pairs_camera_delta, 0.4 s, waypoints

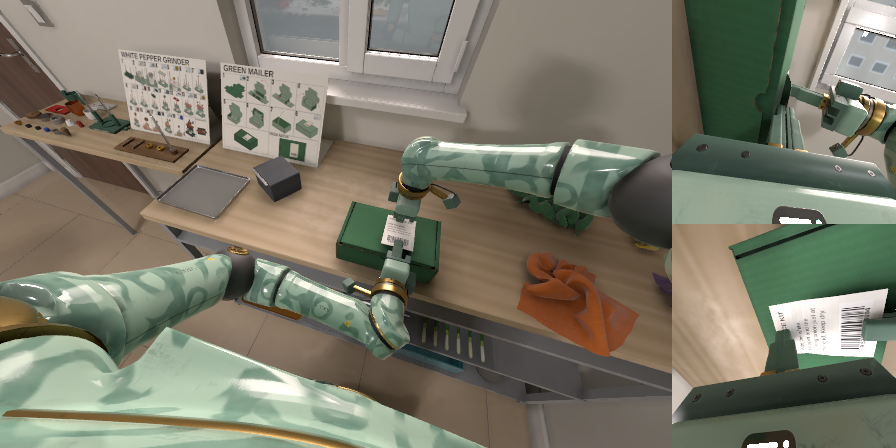R 172 -18 618, 4 49 87, -31 83 -46, 0. L 148 54 556, 32 -62 72, 5 -74 -67, 0. Base. Head 17 52. Camera 564, 0 -62 -78

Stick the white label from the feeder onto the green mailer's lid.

R: position x=+0 y=+2 z=+2 | L: position x=+0 y=+0 z=+0 rotation rx=+0.0 ry=+0.1 rz=+0.0 grip=+14 | base forward=+0 left=+0 turn_left=+0.0 | head pan=-0.2 tilt=+0.0
